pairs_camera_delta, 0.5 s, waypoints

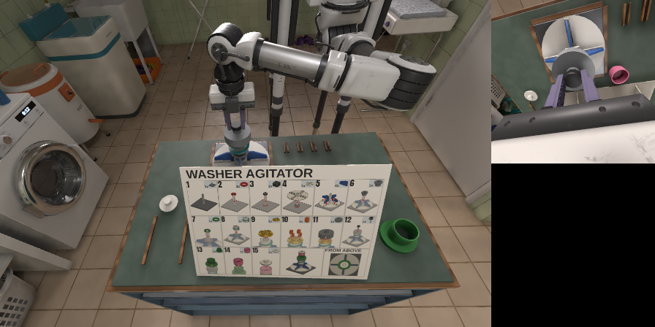R -27 -112 640, 6 62 78, 100 -6 -3, 28. Base. Camera 627, -7 -62 -78

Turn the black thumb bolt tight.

position x=+0 y=-1 z=+1 rotation rx=+5.3 ry=+43.7 rz=+54.9 grip=-28 | base forward=+0 left=+0 turn_left=+0.0
